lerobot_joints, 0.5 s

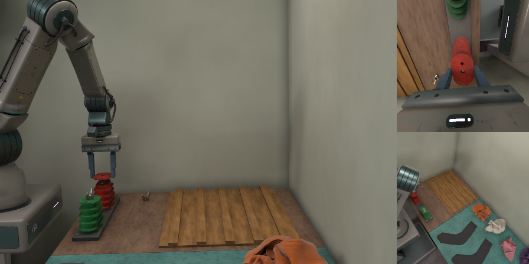R joints 20 28 72 138 -42 41 -6, 298 218 111, -1 0 -100, -100 0 1, 51. Torso joints 498. Base. Camera 605 -1321 478, -1 99 -16, 100 0 -3
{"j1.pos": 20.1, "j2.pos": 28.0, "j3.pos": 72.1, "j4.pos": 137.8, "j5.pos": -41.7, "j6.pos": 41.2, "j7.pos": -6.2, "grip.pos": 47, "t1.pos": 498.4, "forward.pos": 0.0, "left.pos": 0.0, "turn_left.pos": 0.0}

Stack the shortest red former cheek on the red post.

{"j1.pos": 18.1, "j2.pos": 28.6, "j3.pos": 69.9, "j4.pos": 138.1, "j5.pos": -43.3, "j6.pos": 40.1, "j7.pos": -4.8, "grip.pos": 38, "t1.pos": 498.4, "forward.pos": 0.0, "left.pos": 0.0, "turn_left.pos": 0.0}
